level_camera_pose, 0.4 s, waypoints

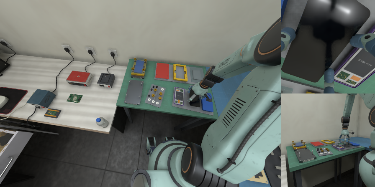R 393 632 326, 0 100 -1, -97 0 25, 81, tips 0 -59 146, 36 23 146, -37 24 146. Base. Camera 1503, 0 87 49, 100 0 0
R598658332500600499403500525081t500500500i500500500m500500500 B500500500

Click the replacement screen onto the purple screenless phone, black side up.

R591658333500600500403500526066t500509500i498493499m501494500
